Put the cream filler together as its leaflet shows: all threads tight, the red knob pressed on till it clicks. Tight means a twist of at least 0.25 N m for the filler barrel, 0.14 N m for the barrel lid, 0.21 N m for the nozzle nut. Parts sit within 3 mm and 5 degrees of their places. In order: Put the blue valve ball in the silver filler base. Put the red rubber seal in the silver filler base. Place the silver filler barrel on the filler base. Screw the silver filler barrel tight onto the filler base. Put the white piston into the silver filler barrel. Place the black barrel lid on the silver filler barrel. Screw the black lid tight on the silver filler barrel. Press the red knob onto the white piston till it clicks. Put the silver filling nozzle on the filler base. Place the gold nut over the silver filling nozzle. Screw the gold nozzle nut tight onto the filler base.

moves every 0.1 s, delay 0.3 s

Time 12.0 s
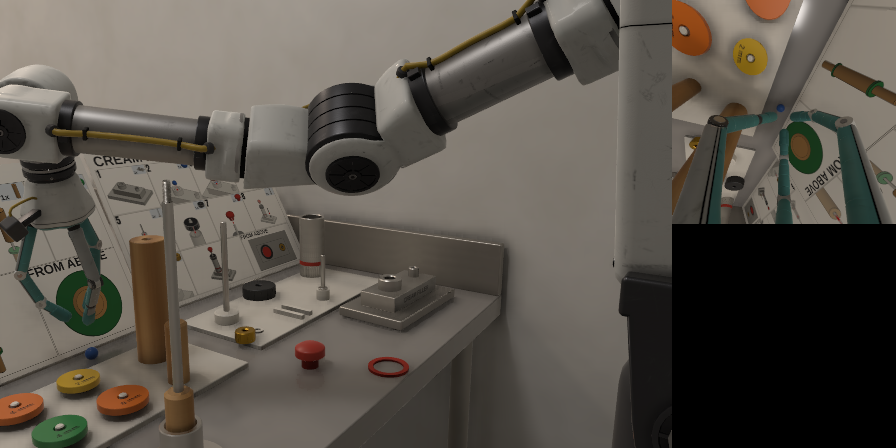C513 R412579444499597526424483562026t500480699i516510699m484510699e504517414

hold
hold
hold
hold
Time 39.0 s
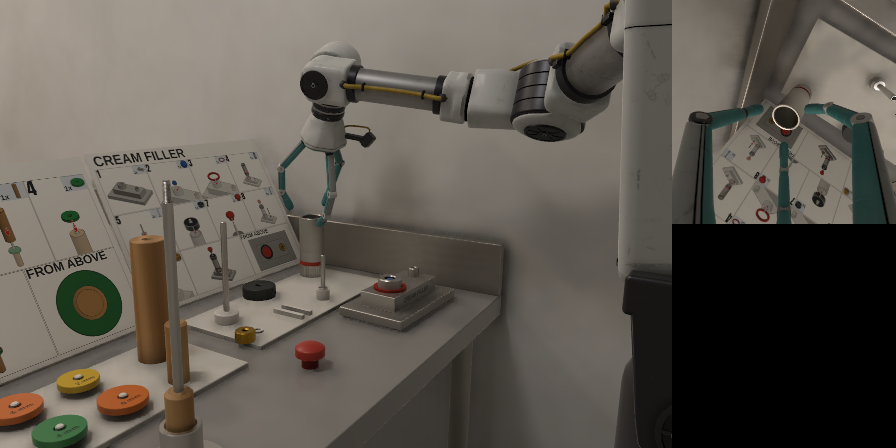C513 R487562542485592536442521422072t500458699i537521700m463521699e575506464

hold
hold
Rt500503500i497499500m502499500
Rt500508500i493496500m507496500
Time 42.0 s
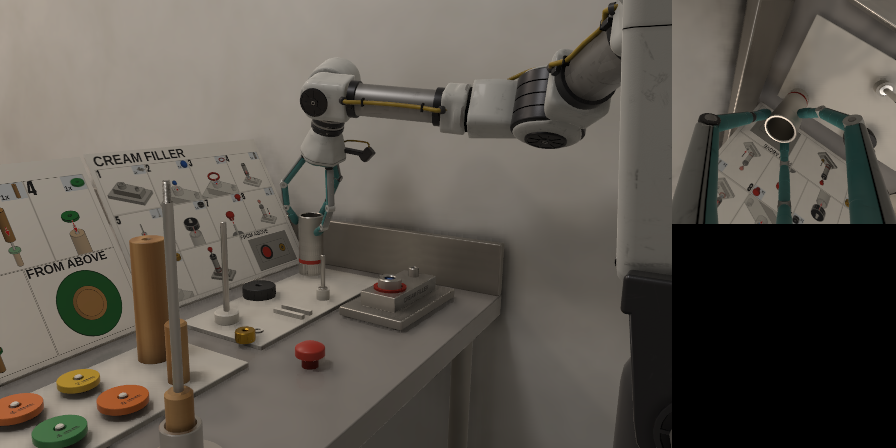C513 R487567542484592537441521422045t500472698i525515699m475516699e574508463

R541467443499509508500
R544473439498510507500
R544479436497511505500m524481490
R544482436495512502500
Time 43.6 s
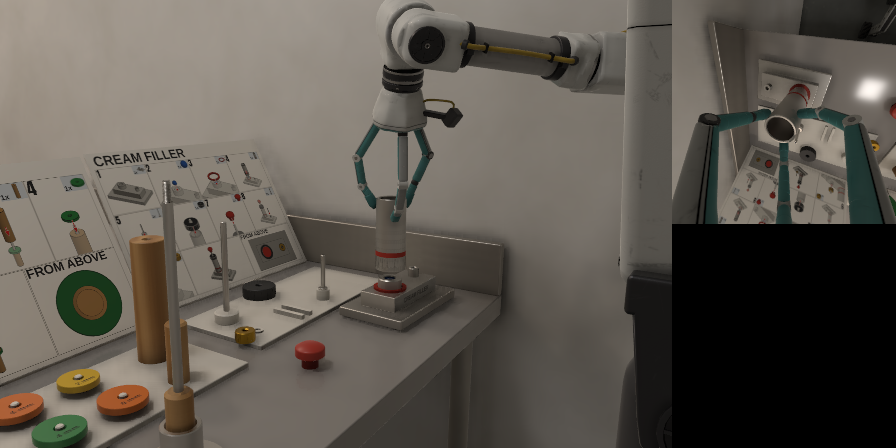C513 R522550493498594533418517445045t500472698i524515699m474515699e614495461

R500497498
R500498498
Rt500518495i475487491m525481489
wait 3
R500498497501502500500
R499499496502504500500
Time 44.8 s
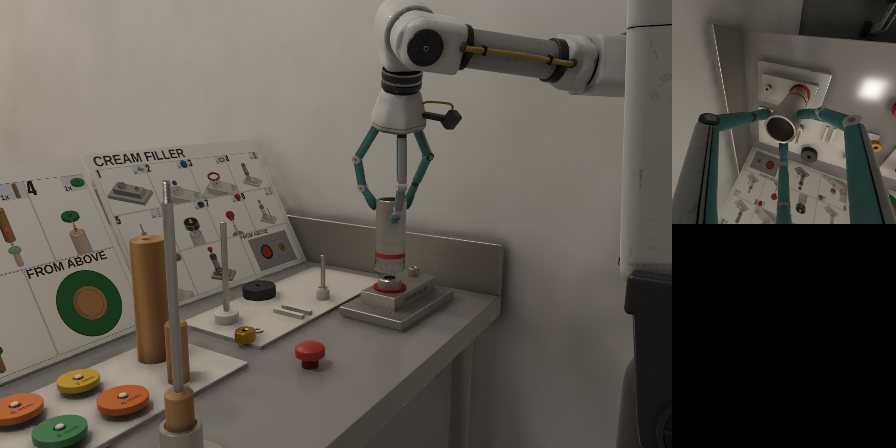C513 R522551493499594534417518448045t500472698i524515699m473515699e613495461

R499504498500510500500
R499504498501510500500
R499504498500510500500
R499504498500510500500
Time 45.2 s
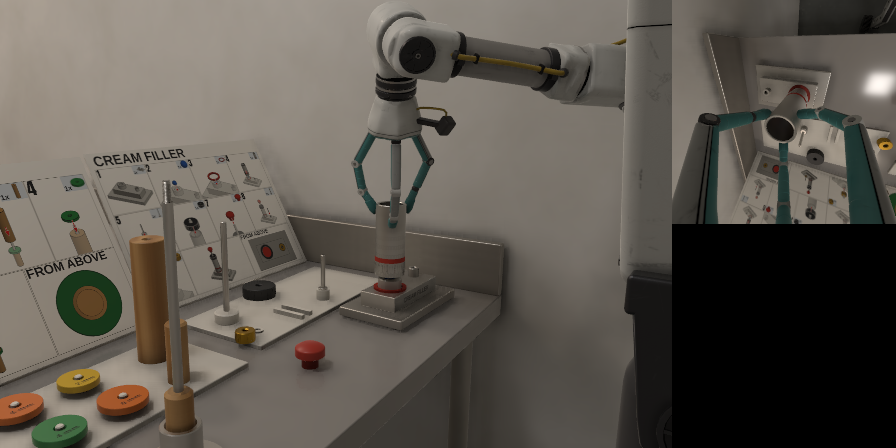C513 R522553492503594535412519456045t500471698i524515699m473514699e610499461

R499504498500510500500
R499504498501510500500
R499503498501508500500
hold
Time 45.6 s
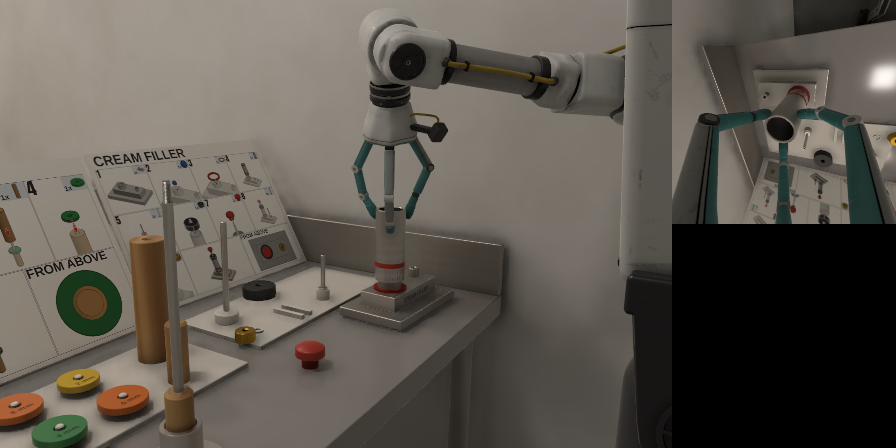C513 R522555492506594534408519466045t500471698i524515699m473514699e607502461

hold
hold
hold
R500497499
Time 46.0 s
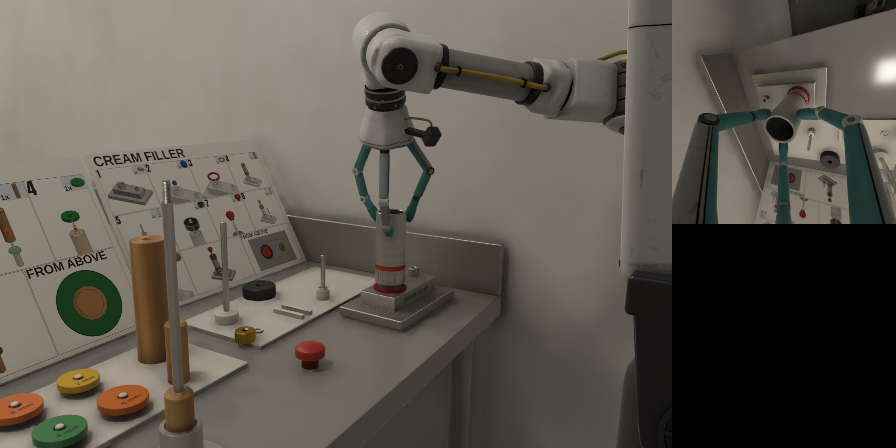C513 R522556492509594534405519473045t500471698i524514699m473514699e605504461

hold
hold
Rt499519496i477487492m527483490
R500497498
hold
hold
hold
R500497498
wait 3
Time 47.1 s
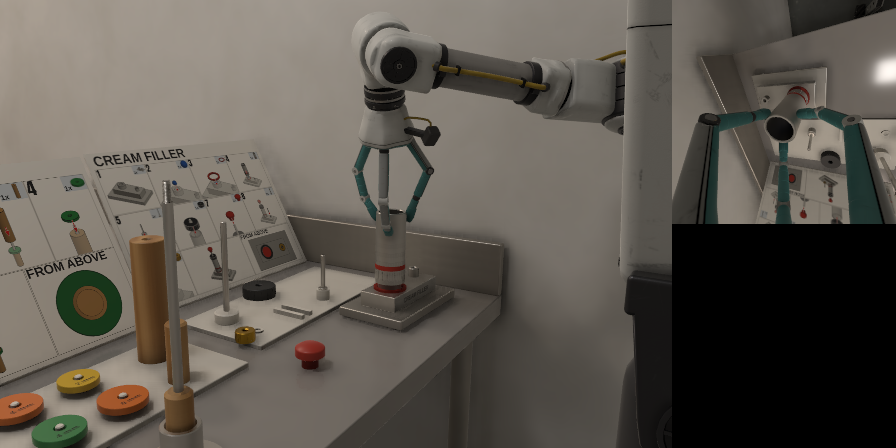C513 R522556492509594534405519474045t500471699i524514699m474514699e605504461

hold
R500498498t499511497i488493496m516490495
Rt500501500i499499500m501499500
Rt500499500i501500500m499500500
Rt500499500i501501500m499501500
Rt500498500i501501500m499501500
Rt500498500i502501500m498501500
Rt500493500i506504500m495503500
Ri506504500
Ri505503500
Rt500499501
R500500499499495498500
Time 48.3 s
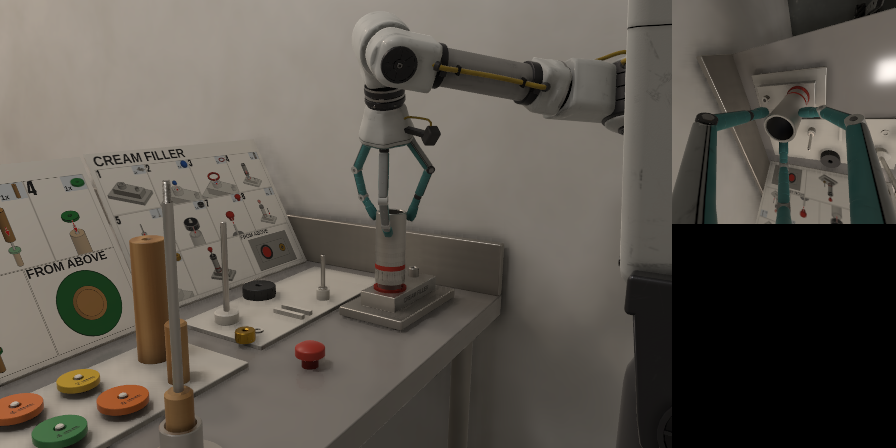C513 R522556492509594534405519474059t500464699i530518699m468517699e605504461

R500501500496485495500
R500502500493474492500m500501501
R501500500491464490500
R501499501490456489500
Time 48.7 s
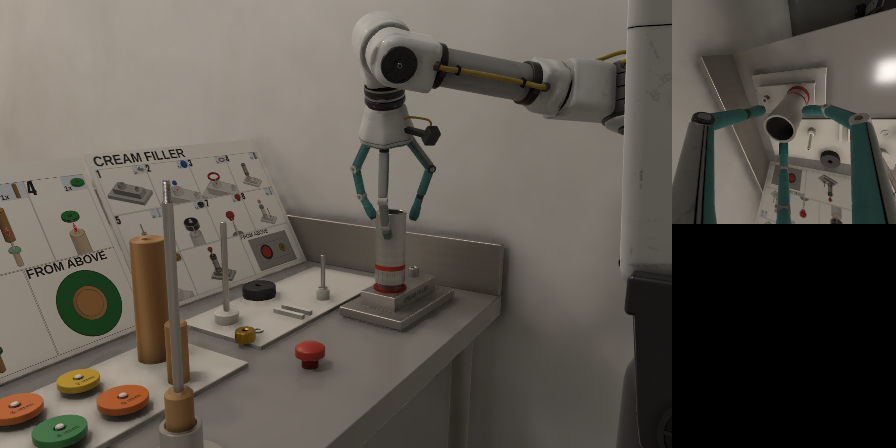C513 R522556492509594534406519473064t500461700i533519699m467519699e605504461

R501497501489451488500
R501497501489447488500
R500497501489445489500
R501497501489444490500
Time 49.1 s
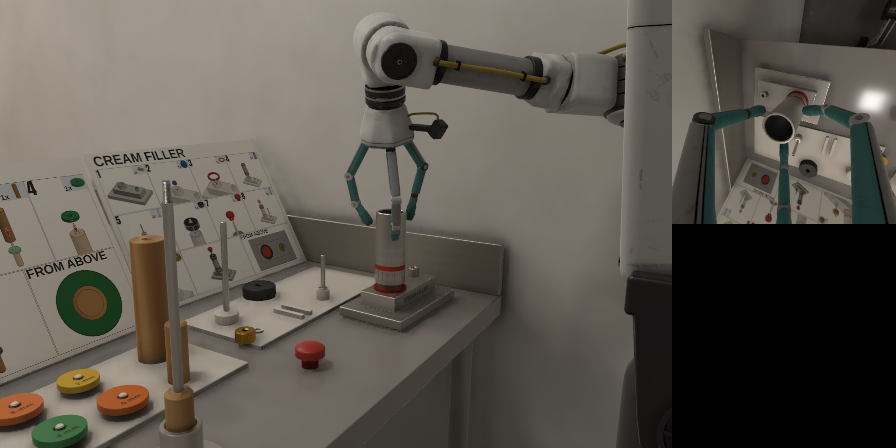C513 R522557492508595529422524442064t500461700i533519699m467520700e606501462

R500497501489444491500
R501497501490444492500
R500497501490445493500
R501496501491446495500
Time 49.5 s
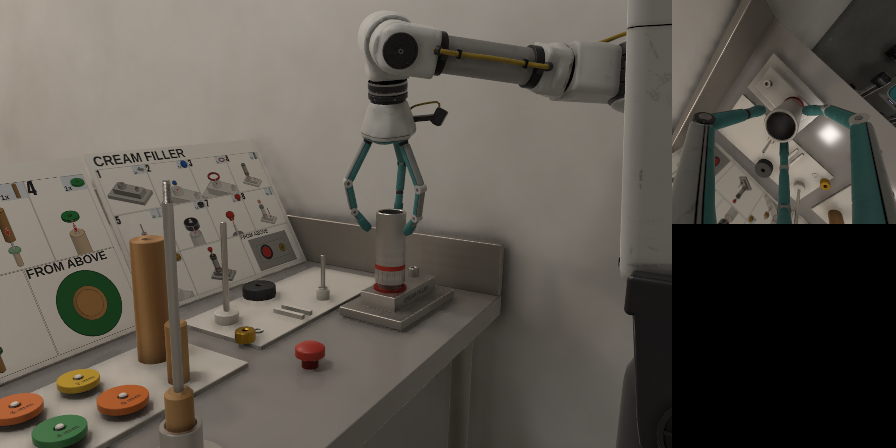C513 R522556493505598520477521405064t500461700i533519699m467520700e608496463

R501497500492449496500
R501497500492452498500
R500497500493455498500
R500497500494459499500
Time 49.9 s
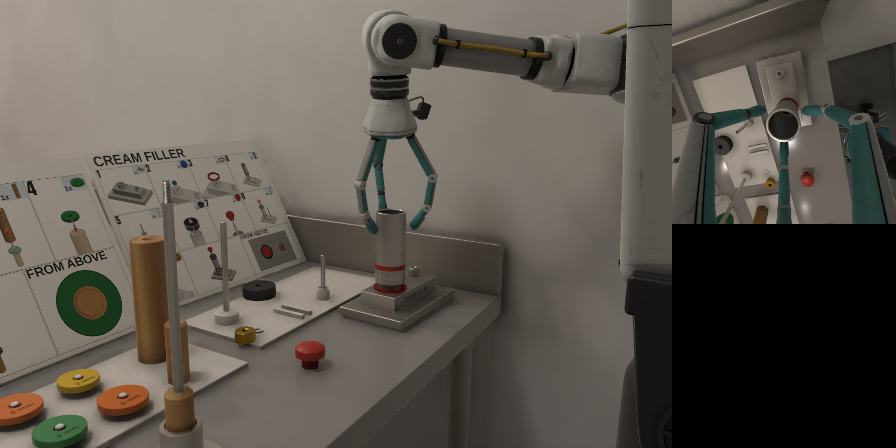C513 R522556493504599512528511405064t500461700i533519699m467520700e608495463

R500497500495463500500
R500498500495467500500t500505500i496498501m505497500
R501498500496472500500t500511500i491495501m510494500
R500498499497478500500t500506500i495497501m505497500
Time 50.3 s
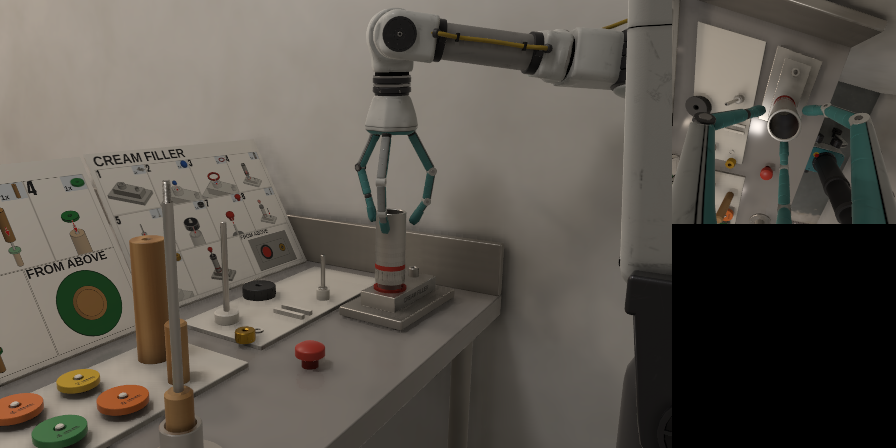C513 R522556493502600506571503430064t500461700i533519699m467519700e608493464

R500498499t500507498i492495498m508495498
Rt500515496i482489494m518490494
Rt500522493i473484490m528484490
Rt500522494i472483490m529484490
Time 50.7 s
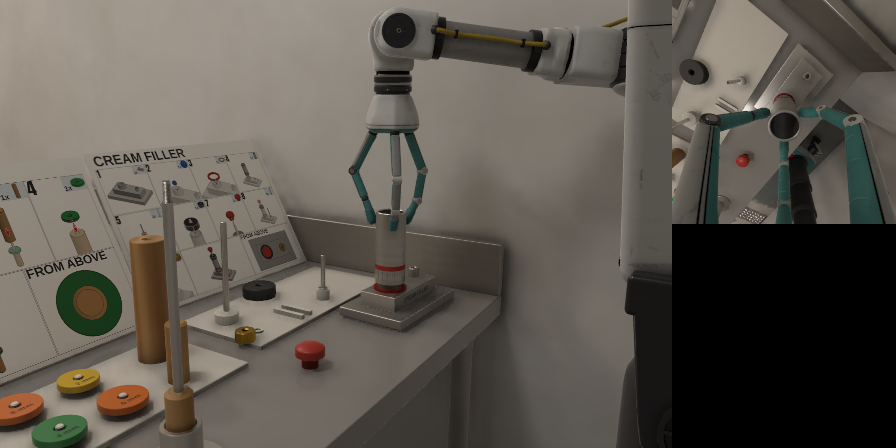C513 R522556493501600501590500456048t500470700i527516700m474515700e608492464

hold
hold
hold
hold
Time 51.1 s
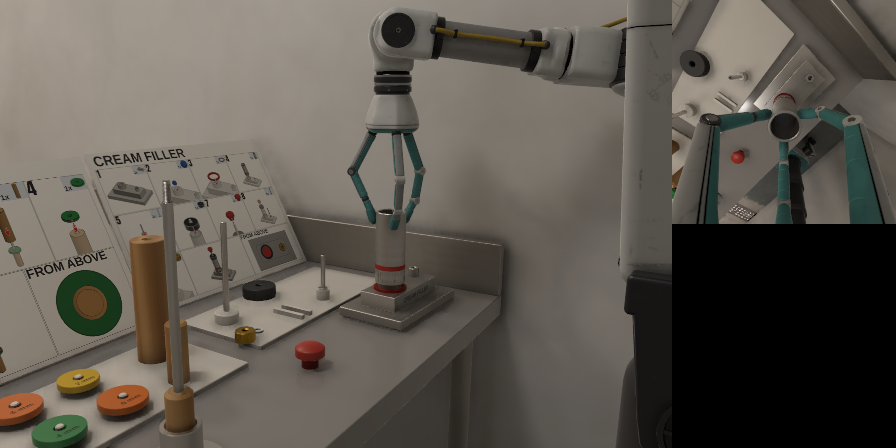C513 R522556493501600500592500461043t500473698i524515699m476514699e608492464

R501497498
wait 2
R501497499500523501500
R501497499500547501500
R501497499500567501500
R501497499500575500500
R501497498500577500500
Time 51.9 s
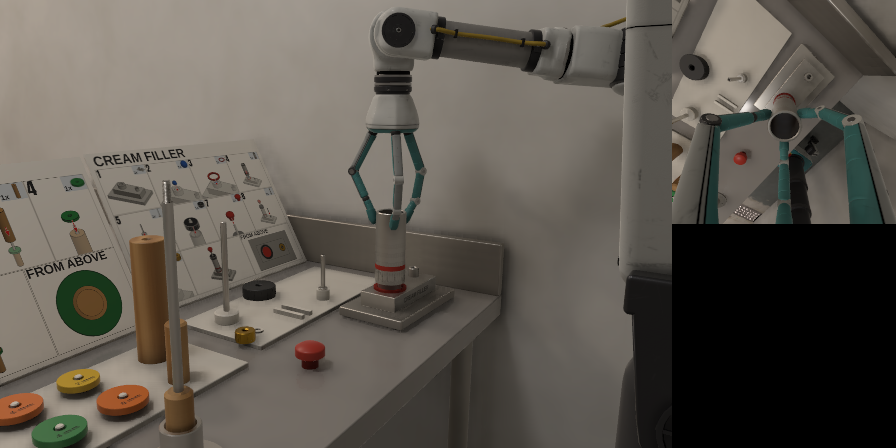C513 R522556493500600500584500445043t500473698i525514699m477514699e609492464

R500497498500578500500
R500498498501579500500
R500498498501579500500
R500497498500580500500
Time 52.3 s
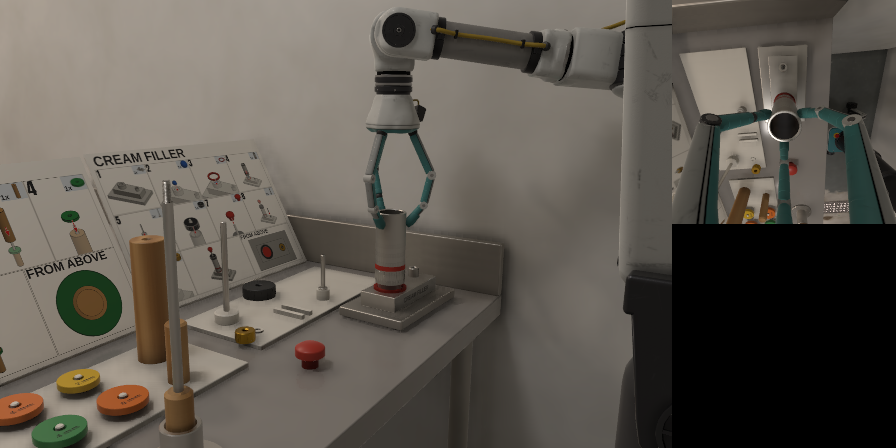C513 R522556493500600500528500404043t500473698i525514699m477514699e608493464

R500497498500579501500
R500497498500580501500
R500497497500579500500i471486490e500500500
R500497497500579500500
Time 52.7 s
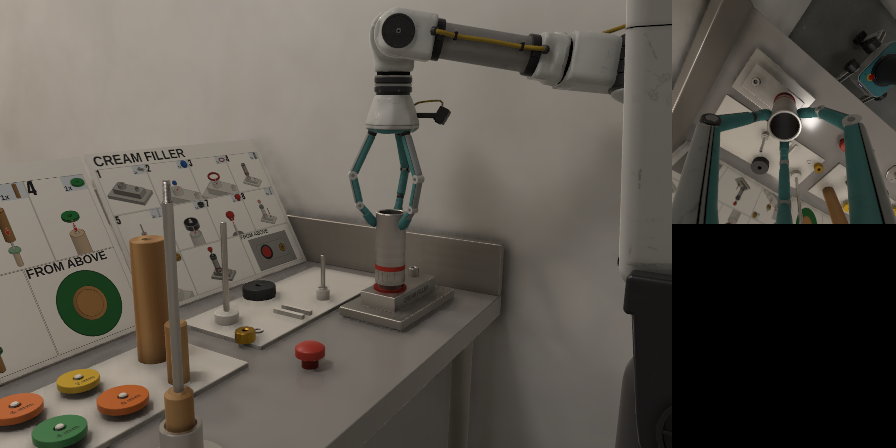C513 R522556493500600500447500415043t500473698i525514699m477514699e608495463

R500498497500579500500
R500497497501579500500
R499497498501580500500
R499498498500580500500
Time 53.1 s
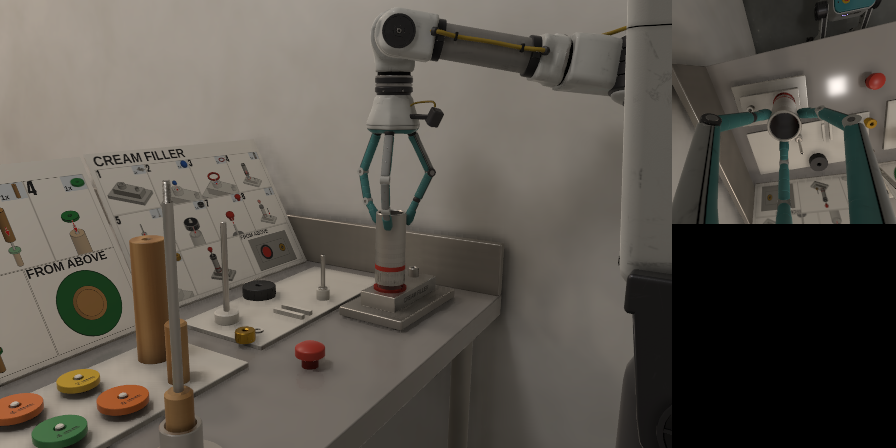C513 R522556493500600500400500494043t500473698i525514699m477514699e608495463

R499498498500579501500
R499497498500579501500
R499497498501579501500
R499497498501579500500
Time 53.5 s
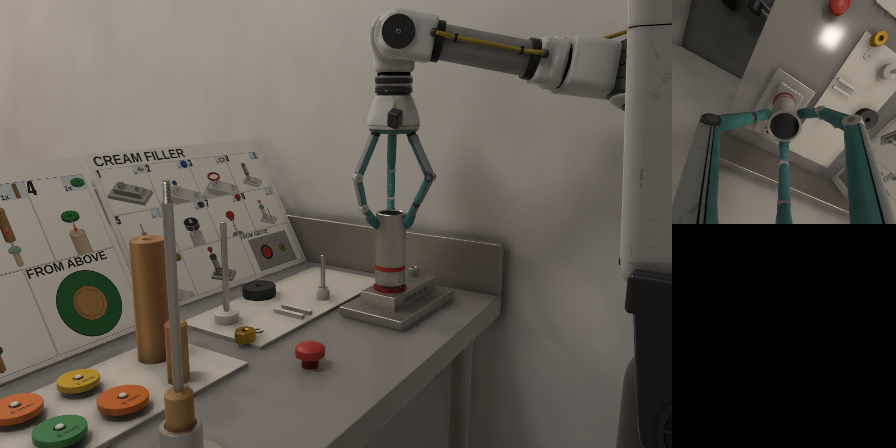C513 R522556493500600500430500571043t500473698i525514699m476514699e607497463

R499497499501579500500
R499498499500580500500
R499498499500580501500
R500498499500580501500
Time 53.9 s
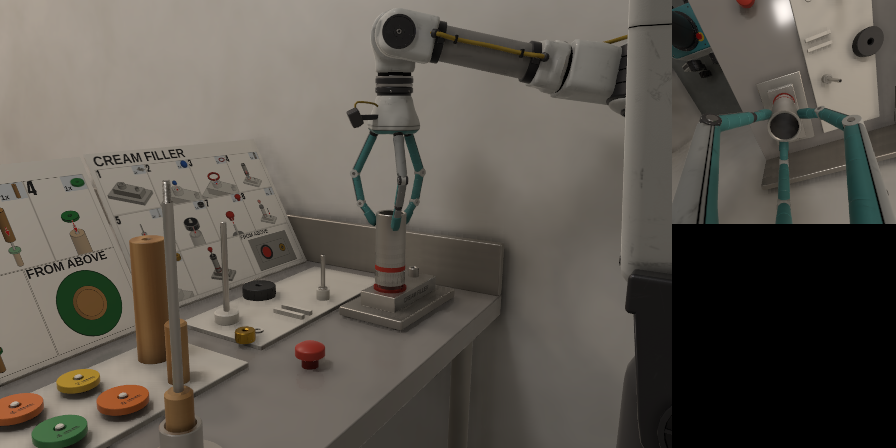C513 R522556493500600500496500600043t500473698i524515699m476514699e607499462

R500497499501576500500t500516496i479489494m522488493
R500497499501557500500t500505499i493496498m507496498
R500497499501535500500t500499500i501500500m499500500
Rt500499500i501501500m499500500
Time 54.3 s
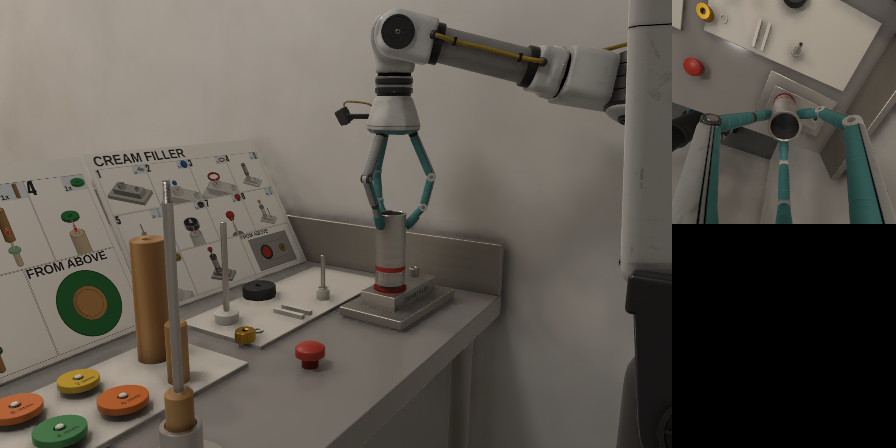C513 R522556493500600500573500569043t500473698i524515699m476514699e606501462

Rt500498500i501501500m499500500
Rt500498500i502501500m499501500
Rt500494500i505503500m495503500
Rt500494500m494503500
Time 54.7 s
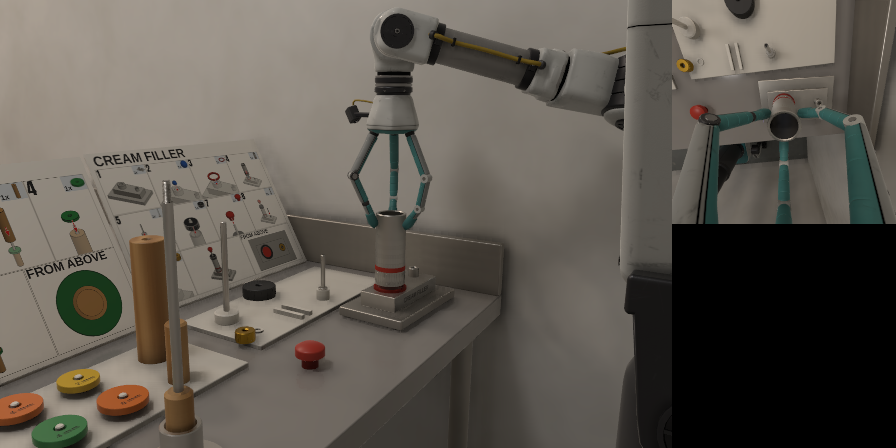C513 R522556493500600501594500535047t500471699i526516699m474515700e606503461

Rt500496501i504502500m496502500
Rt500498501
hold
R500500498
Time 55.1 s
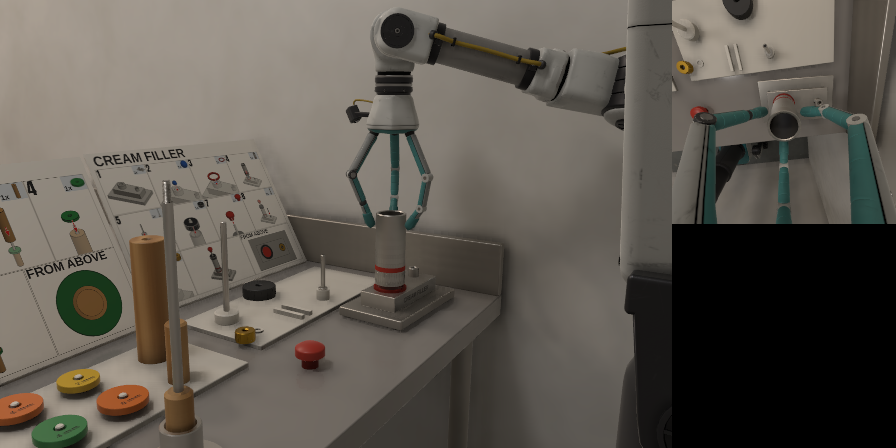C513 R522556493500600501594500534060t500464699i531519699m468518700e606503461

hold
hold
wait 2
R500499499500475500500
R500498499500450500500
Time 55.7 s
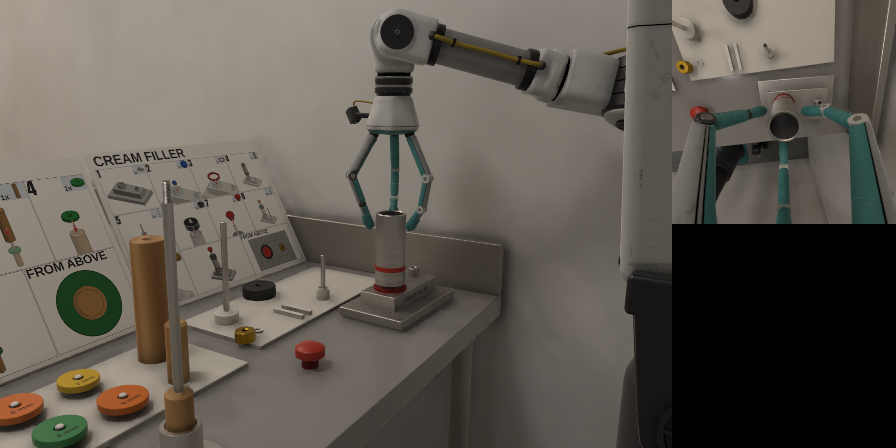C513 R522556493500600501594500534060t500463700i532519699m468518700e606503461

R501498499500429500500
R501498498500421499500
R501498498500418499500
R500498498500417499500
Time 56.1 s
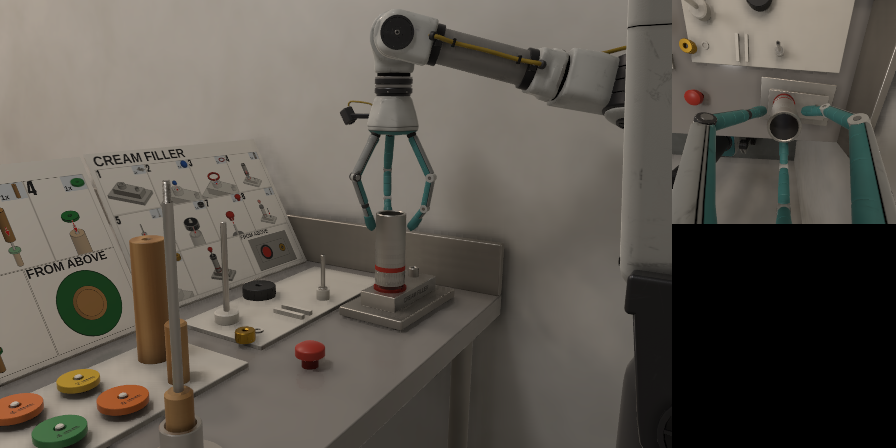C513 R522556493500600501574500568060t500463700i532519699m468518700e606502462

R500499499500417500500
R500498499500416500500
R500499498500416500500
R500498498500416499500
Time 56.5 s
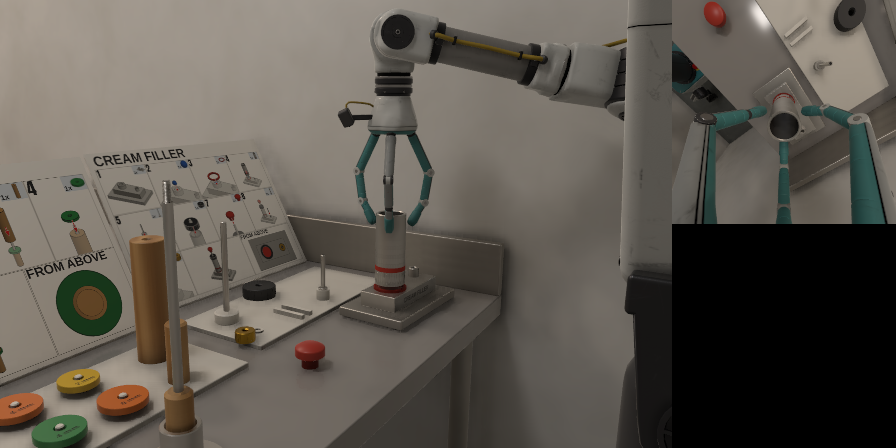C513 R522556493500600501506499600060t500463700i532519699m468518700e607500462

R500499498500417499500
R500498499500417499500
R500498499500416500500
R501499498500416500500
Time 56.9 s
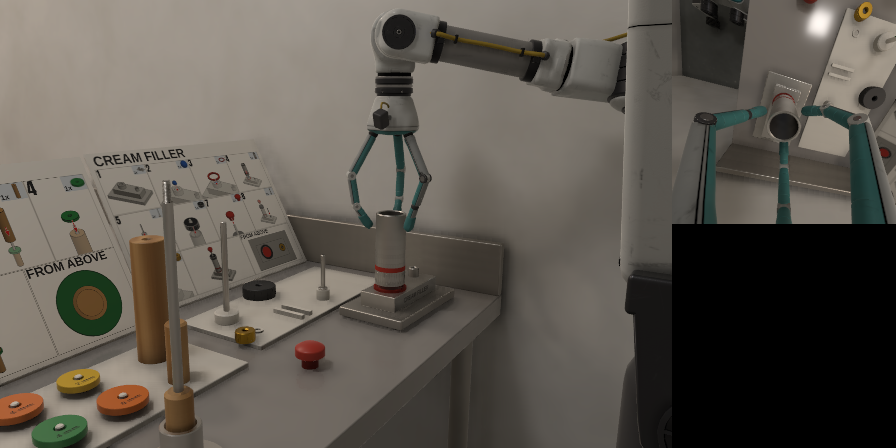C513 R522556493500600501419500558060t500463700i532519699m468518700e608498463

R501499498500416500500
R500498498500416499500
R500498499500416499500
R500499499500417499500
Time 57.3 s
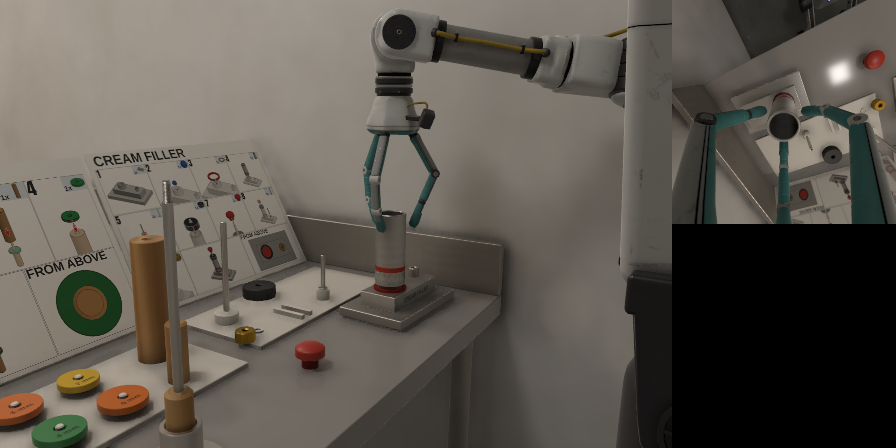C513 R522556493500600500401500484060t500463700i532519699m468518700e608496463

R500499499500417500500
R500498498500417500500t500503500i498498500m503499500
R500498498500416500500t500504499i496497499m505498499
R500498498500420500500t500510498i488493498m512493497
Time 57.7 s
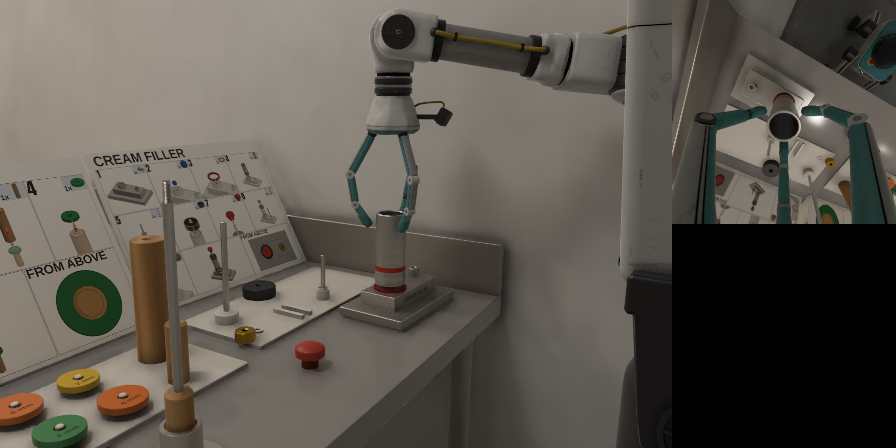C513 R522556493500600500451500413060t500463700i532519699m468518700e608495463

R500499498500440500500t500504500i497499500m503498500
R501499498500468500500t500503501i502501501m502498501
R501499499501508500500t500503500i496495500m506498500e503496500
R500499499501542500500t500512497i484490496m517492495
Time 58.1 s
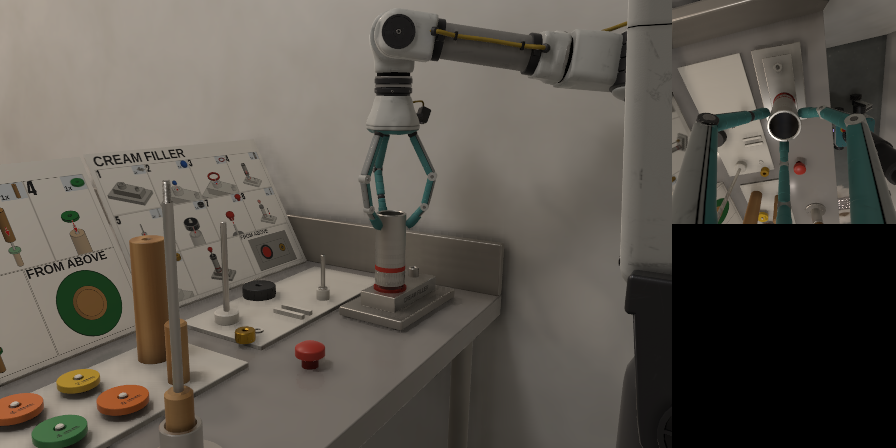C513 R522556493500600500536500407046t500470698i525516698m475514698e608494463

R500499498501566500500t500520493i474485491m526486490
R500499499500578500500t500520494i473487491m526483490
R501498498500582501500
R501498498500583501500i473488491
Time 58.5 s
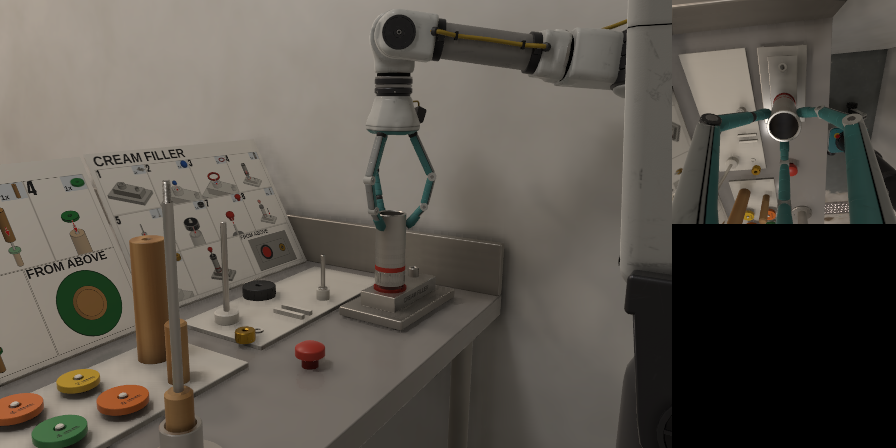C513 R522556493500600501529500404044t500472699i526513699m477515699e608493464

R501498498500584500500
R500498498500584500500m525483490
R500498498500584500500
R500498498501584500500
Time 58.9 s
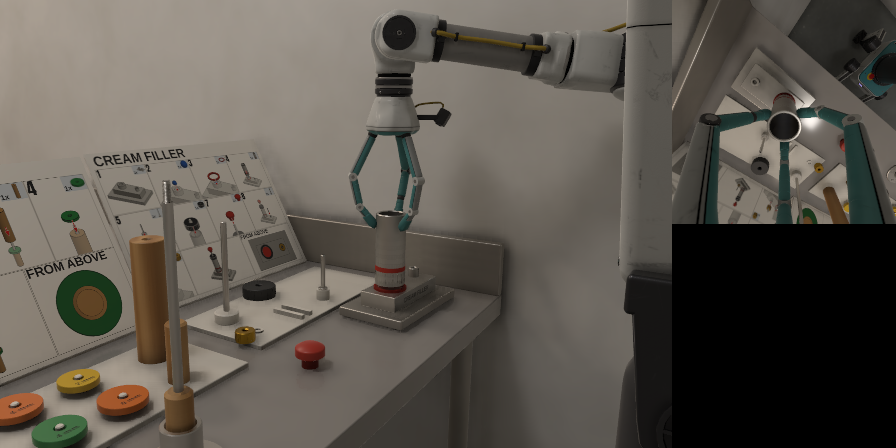C513 R522557493500600500446500416043t500473698i525513699m477514699e608494463

R500498498501584500500
R500498498500584500500
R500498498500584501500
R500498498500584501500e501503499
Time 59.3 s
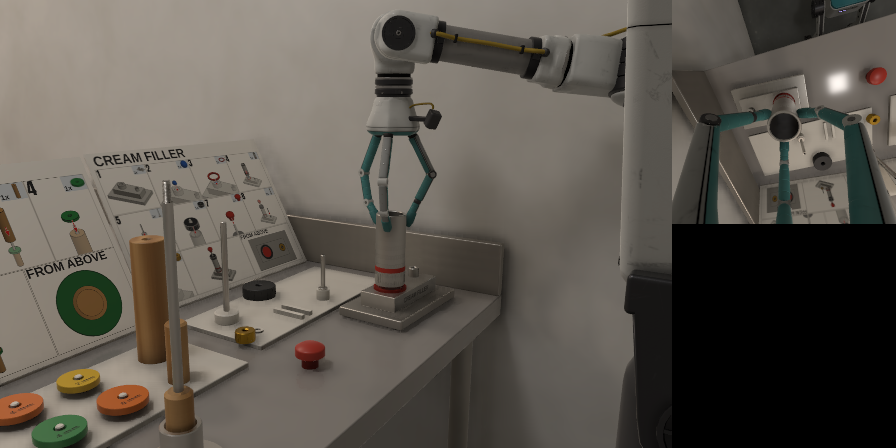C513 R522557493500600500401500490043t500473698i525514699m477514699e608496463

R500498498501583500500i473489491m525483490
R499498498500583500500
R499498498500584500500
R500498499500584500500
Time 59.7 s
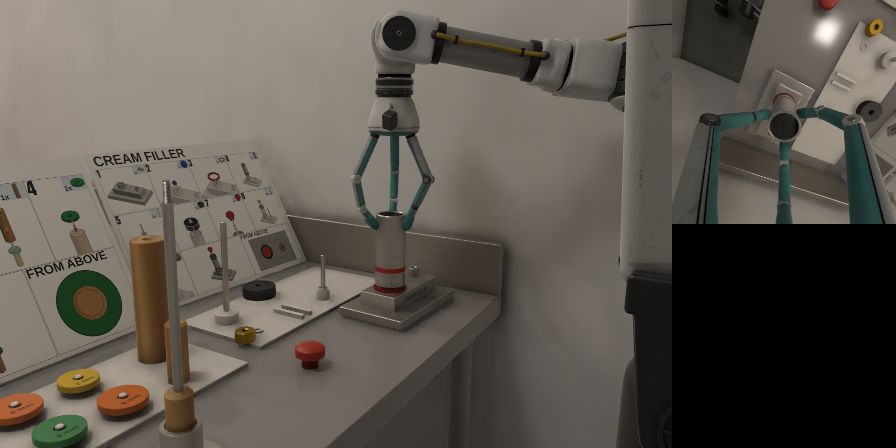C513 R522557493500600500438500579043t500473698i524514699m476514699e608498463

R500498499501584500500i475488492
R500498498501584500500
R500498498501584500500
R500498498500580501500t500514496i481491494m521487493e500505498
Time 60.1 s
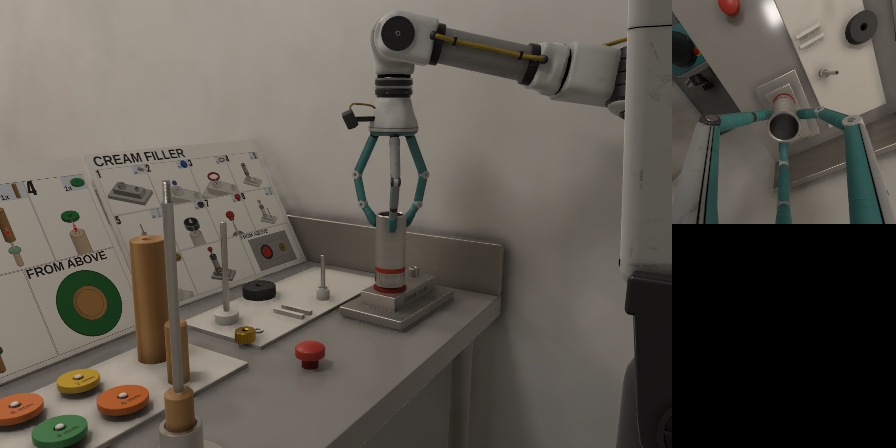C513 R522557493500600500512500599043t500473698i523514698m476513699e607500462

R500498498500560500500t500505499i494497498m507495498
R500498498500537500500t500499500i501500500m499500500
Rt500498500i501501500m499500500
Rt500498500i501501500m498500500
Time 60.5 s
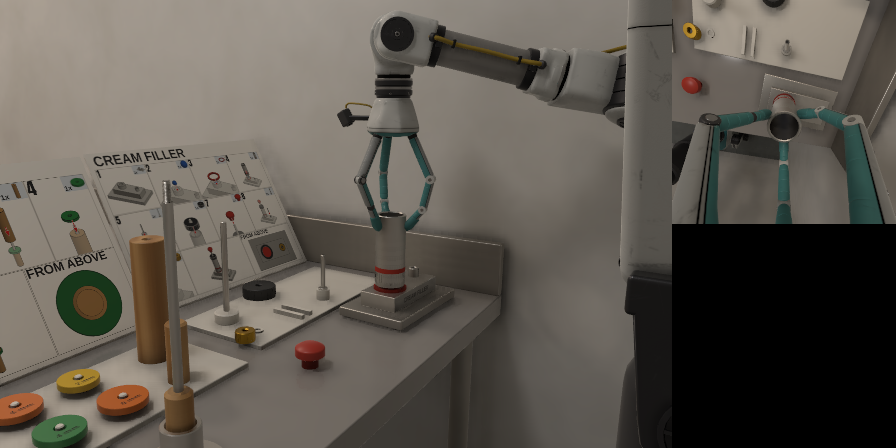C513 R522557493500600500584500554043t500473698i524515699m476514699e606502462

Rt500498500i501501500m498500500
Rt500495500i504503500m495502500
Rt500495500i505503500m496503500
Rt500496501i504502501m497503501
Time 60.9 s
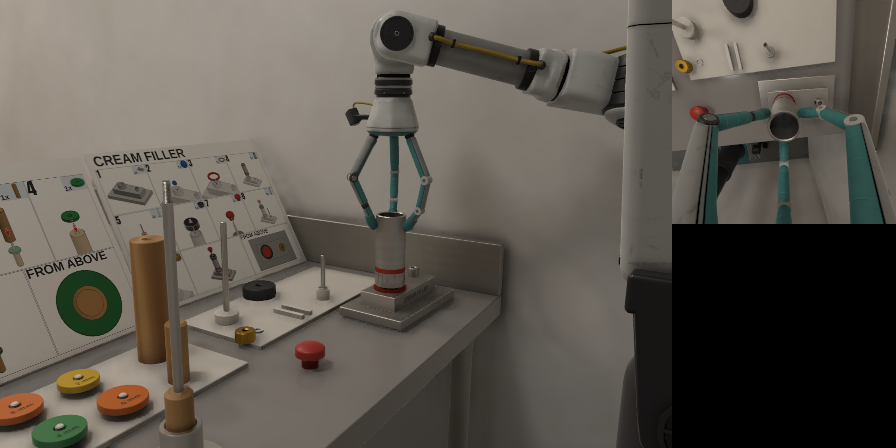C513 R522557493500600500594500534048t500470698i526516699m473515699e606503461

R501498499500496500500t500498501
R501498499500475500500t500498501
R500498499500451500500m499500500
R500498499500431500500
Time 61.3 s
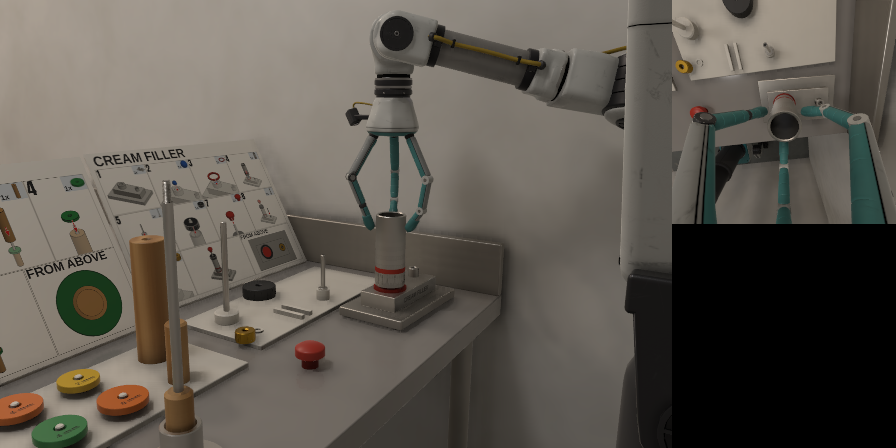C513 R522557493500600500594500534059t500464699i531519699m469518699e606503461

R500498499500422500500
R501499498500418500500
R501499498500417500500
R500498498500416500500i501500500
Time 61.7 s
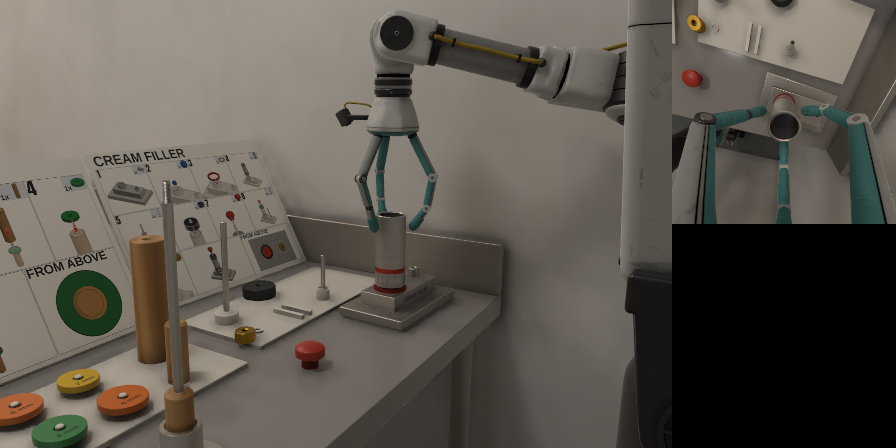C513 R522557493500600500566500575061t500463699i531519700m468518700e606502462

R500498498500416500500
R500498499500416500500
R500499499500417500500
R500499499500417500500
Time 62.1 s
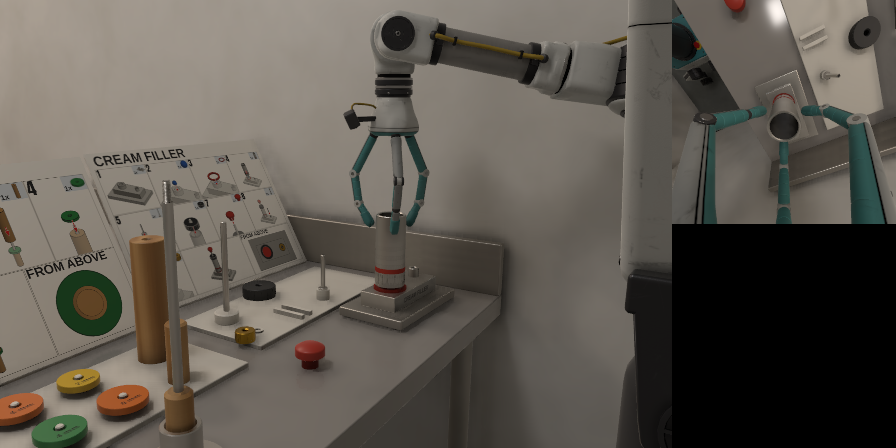C513 R522557493500600500472500596061t500463699i532518700m468518700e607499462

R500499498500417500500
R500499498500416499500
R500498498500416499500
R500498498500416500500
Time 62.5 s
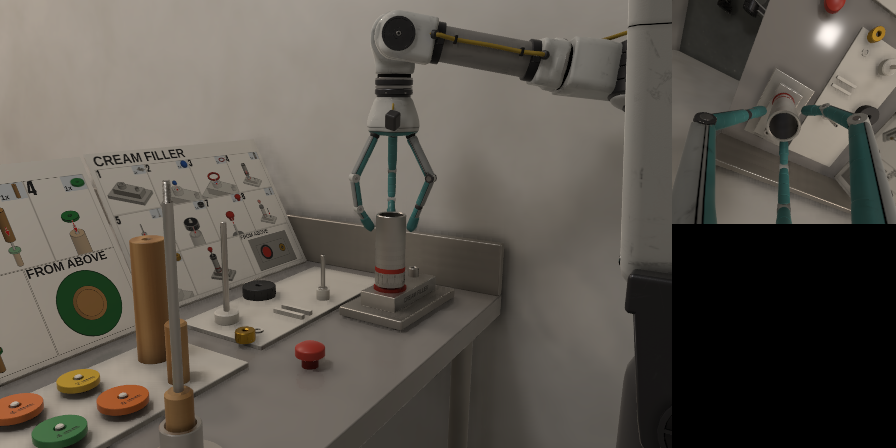C513 R522557493500600500413500549061t500463699i532518700m468518700e608497463

R500498498500416500500
R501499498500416500500
R501498499500416500500
R500498499500417500500
